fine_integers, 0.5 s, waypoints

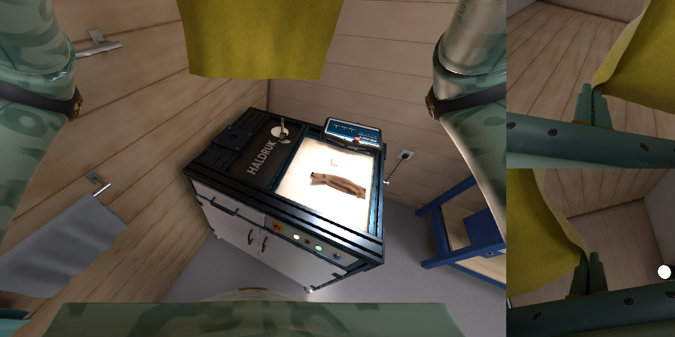R 417 -102 1627, 99 1 15, -15 0 99, 2. L 418 99 1628, 99 0 14, 14 0 -99, 2. Base. Head 0 49. Camera 102 -3 1535, 66 0 -75, 0 -100 0
41657,-10238,162698,10965,11083,12875,182,41844,9919,162761,-11032,11017,-12686,180,0,0,0,1,8501

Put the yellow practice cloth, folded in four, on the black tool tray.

41707,-9930,162707,10956,11089,12850,406,41876,10220,162729,-11048,11015,-12711,357,2407,625,-800,20,8507
